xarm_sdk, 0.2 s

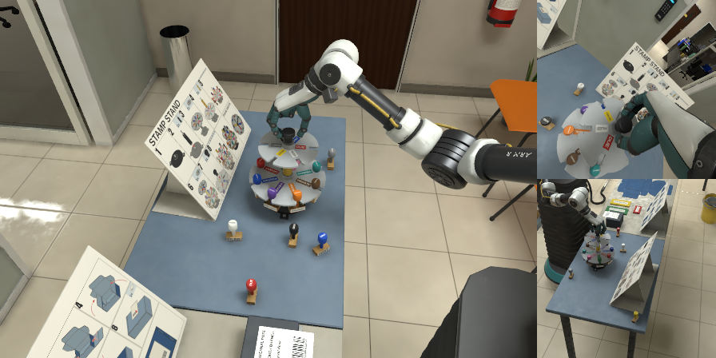R 560 -433 256, 0 -1 -100, 96 27 0, 36, tips 15 21 124, 24 72 125, 7 73 125, -9 40 66, -21 39 59. Base. Camera 303 319 888, 27 -65 -71, -93 -37 -1
arm.set_servo_cartesian([559.7, -433.5, 256.0, -179.8, 0.5, 105.9])
arm.set_gripper_position(321)
arm.move_thumb(15.1, 21.1, 124.1)
arm.move_index(23.8, 72.2, 125.1)
arm.move_middle(6.6, 72.6, 125.1)
arm.move_ring(-9.4, 39.9, 65.8)
arm.move_little(-21.0, 38.8, 59.3)
base.move(0.0, 0.0, 0.0)

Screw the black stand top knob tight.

arm.set_servo_cartesian([560.5, -435.5, 256.0, -180.2, 0.1, 130.9])
arm.set_gripper_position(319)
arm.move_thumb(15.5, 20.6, 124.1)
arm.move_index(23.8, 72.4, 125.1)
arm.move_ring(-9.5, 39.9, 66.2)
arm.move_little(-21.0, 39.4, 58.5)
base.move(0.1, 0.0, 0.0)
